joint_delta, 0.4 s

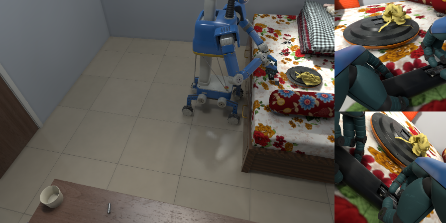R joints 17 20 -47 112 -6 -80 52, 488 -27 20, 9 0 -100, 99 7 9, 4, tips 17 33 106, 18 61 108, 6 43 74. L joints 21 49 -55 112 16 -37 89, 489 63 14, 2 -60 -80, -100 -4 0, 27, tips 19 -17 124, 15 -73 125, 6 -45 63. Torso joints 373. Base. Camera 191 -1914 1429, -25 64 -73, 95 30 -6

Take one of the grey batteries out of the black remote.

R496500498493496510502501t500499501i500500500m500500500 L500500500500501500500485t501473493i503526492m500500500
